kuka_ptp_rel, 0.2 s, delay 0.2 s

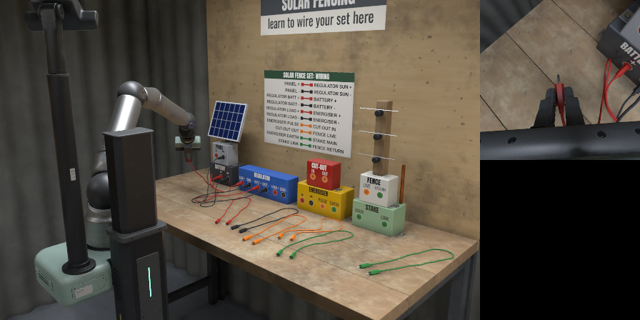R joints 47 41 -22 81 44 38 -52, 418 -595 149, 41 -32 -86, -62 -78 -1, 12. Torso joints 485. Base. Camera -1193 587 630, 71 -66 -24, -68 -73 -1

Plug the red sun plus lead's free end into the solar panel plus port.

PTP_REL {A1 -3.74, A2 9.52, A3 -12.82, A4 -10.79, A5 -0.85, A6 7.06, A7 24.84}
GRIP(0.0)
